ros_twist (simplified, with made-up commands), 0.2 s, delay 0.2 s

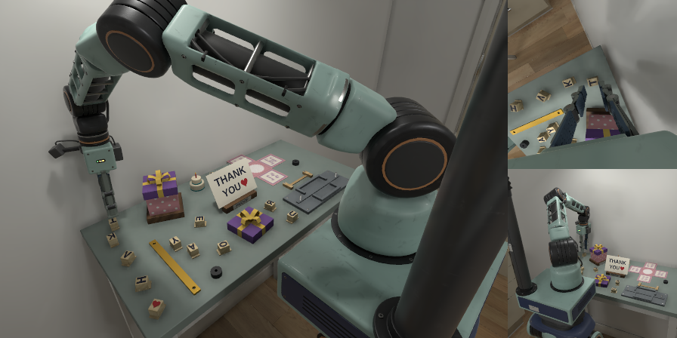R 614 245 892, 1 7 -100, 98 -19 0, 31. Base. Camera -98 383 1358, 63 -58 -51, -69 -73 -3

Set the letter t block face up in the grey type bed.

twist: {linear: {x: 0.004, y: 0.001, z: -0.011}, angular: {x: 0.00, y: 0.00, z: 0.00}}
gripper: {position: 0.031}
cmd_vel: {linear: {x: 0.000, y: 0.000}, angular: {z: 0.00}}
